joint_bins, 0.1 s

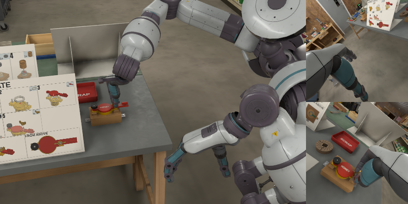R joints 144 27 -112 103 79 -104 143, 752 -113 83, 2 -2 -100, 33 -94 3, 2, tips 21 42 153, 24 75 155, 9 54 85. L joints 24 72 56 131 85 -102 26, 479 496 265, 0 0 -100, -100 0 0, 119, tips 21 14 152, 30 -130 154, 6 -130 154. Torso joints 287. Base. Camera 606 1170 925, -1 -83 -55, -100 1 0

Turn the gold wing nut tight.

128 128 128 128 128 128 128 0 128 127 128 128 129 128 128 128 127 128 128 128 128 128 128 128 255 128 128 128 128 128 128 128 128 128 128 128 128 128
